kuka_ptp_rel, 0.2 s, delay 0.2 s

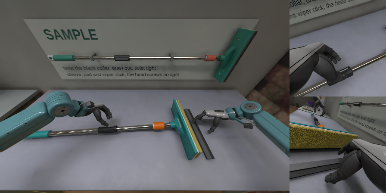R joints 36 54 -26 75 111 -75 -51, 474 -326 40, -22 40 -89, 62 76 19, 54, tips 15 0 124, 15 94 126, 6 43 74. L joints 49 58 -45 122 61 -71 68, 465 193 107, -19 -46 -87, -97 -7 25, 43, tips 15 -18 124, 21 -76 126, 4 -76 126. Torso joints 269. Base. Head 0 41. Camera 167 0 532, 75 0 -66, 0 -100 0

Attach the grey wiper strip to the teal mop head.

R: PTP_REL {A1 -2.71, A2 1.30, A3 0.38, A4 0.31, A5 3.19, A6 3.85, A7 4.20}
R: GRIP(54.5)
L: PTP_REL {A1 -1.11, A2 4.87, A3 0.69, A4 0.73, A5 -0.53, A6 2.03, A7 -4.39}
L: GRIP(43.9)
